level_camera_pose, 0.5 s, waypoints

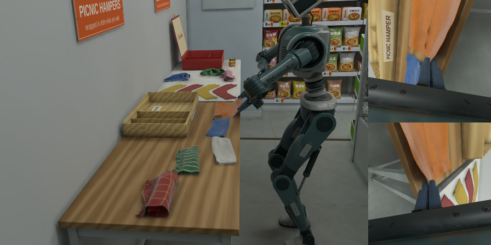R 309 662 2262, -74 66 9, -66 -75 10, 2. L 278 661 2031, -74 66 12, 66 75 -8, 2. Base. Camera 706, -1 34 94, 100 4 0
R577666815426566509434425510002 L569665758426566512566575492002 B500500500

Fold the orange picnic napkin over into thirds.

R572661816448585506416448512000 L564660758448585508584553489000
